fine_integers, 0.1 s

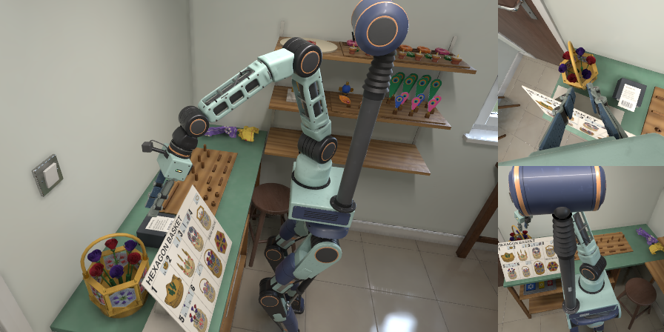R 500 377 340, 39 28 -88, 57 -82 -1, 30. Base. Camera 149 1045 970, 10 -83 -55, -99 -15 6
50005,37652,33961,-27712,-8707,-6976,3032,0,0,0

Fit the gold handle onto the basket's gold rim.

done
